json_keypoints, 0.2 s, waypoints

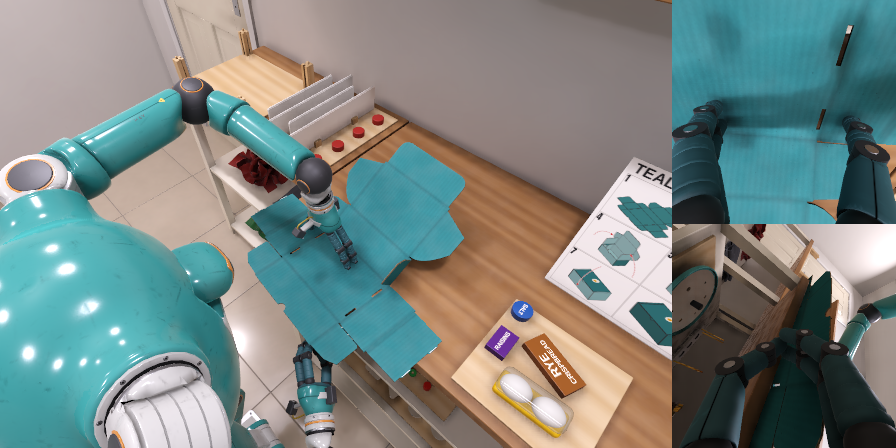R 267 -123 808, 60 80 7, -55 34 76, 0, tips 0 -5 144, 12 3 146, -12 3 146. L 451 14 877, 10 -2 -99, 6 100 -1, 126, tips 0 76 145, 12 -74 147, -12 -74 147. Base. Camera 74 -447 1646, 42 49 -76, 72 -69 -4
{"right": {"points": [195.5, -218.5, 799.5, 272.8, -126.1, 800.7, 261.8, -119.3, 816.0], "thumb": [0.0, -5.4, 144.5], "index": [11.5, 3.1, 146.1], "middle": [-11.5, 3.1, 146.2]}, "left": {"points": [439.1, 15.4, 996.5, 455.2, 86.6, 876.4, 447.0, -59.3, 877.8], "thumb": [0.0, 75.6, 145.1], "index": [11.5, -74.3, 146.9], "middle": [-11.5, -73.6, 147.1]}, "base": [0.0, 0.0, 0.000]}

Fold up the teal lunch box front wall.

{"right": {"points": [196.2, -219.0, 805.6, 272.6, -126.0, 805.5, 261.9, -119.3, 821.0], "thumb": [0.0, -5.2, 144.5], "index": [11.5, 1.2, 145.1], "middle": [-11.5, 1.0, 145.0]}, "left": {"points": [437.6, 13.2, 990.5, 454.2, 86.7, 872.0, 446.0, -59.1, 870.3], "thumb": [0.0, 74.2, 145.7], "index": [11.5, -73.5, 147.4], "middle": [-11.5, -72.8, 147.0]}, "base": [0.0, -0.1, 0.000]}
